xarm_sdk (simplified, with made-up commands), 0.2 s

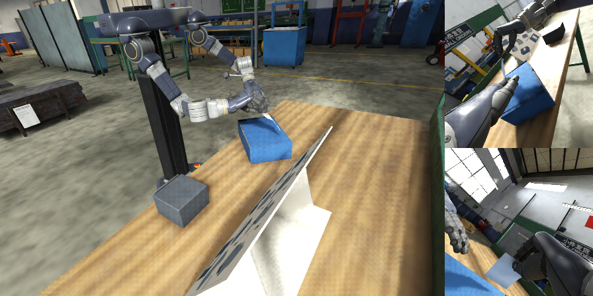R 642 -175 189, 61 52 -59, 41 43 80, 0, tips 15 41 124, 20 52 125, 4 52 125, -12 49 121, -28 49 109. L 517 -9 96, 14 -14 -98, -69 70 -20, 29, tips 55 -104 74, 27 -143 97, 4 -152 104, -18 -145 98, -39 -119 90. Base. Camera 965 -902 521, -49 69 -53, 84 54 -8
right.set_servo_cartesian([641.9, -174.5, 188.5, 126.4, 2.8, 132.3])
right.set_gripper_position(0)
right.move_thumb(15.4, 40.8, 123.7)
right.move_index(20.5, 51.9, 125.0)
right.move_middle(4.3, 51.8, 125.2)
right.move_ring(-11.7, 48.6, 120.9)
right.move_little(-28.0, 48.9, 109.0)
left.set_servo_cartesian([516.9, -9.1, 95.9, -168.6, 0.0, -135.3])
left.set_gripper_position(254)
left.move_thumb(55.1, -103.8, 74.4)
left.move_index(26.7, -143.5, 96.6)
left.move_middle(4.4, -151.5, 103.8)
left.move_ring(-17.7, -145.0, 97.5)
left.move_little(-39.3, -119.4, 89.5)
base.move(0.0, 0.0, 0.0)

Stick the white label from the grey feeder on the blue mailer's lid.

right.set_servo_cartesian([625.2, -163.9, 176.3, 120.4, 4.3, 131.9])
right.set_gripper_position(5)
right.move_thumb(17.4, 50.0, 120.7)
right.move_index(20.3, 45.8, 122.1)
right.move_middle(4.6, 47.7, 123.5)
right.move_little(-27.9, 48.9, 109.0)
left.set_servo_cartesian([517.8, -8.9, 96.4, -168.8, -0.1, -135.3])
left.set_gripper_position(259)
left.move_index(26.8, -143.4, 96.6)
left.move_middle(4.4, -153.5, 101.8)
left.move_ring(-17.6, -145.0, 97.5)
left.move_little(-39.6, -122.9, 84.9)
base.move(0.0, 0.2, 0.0)
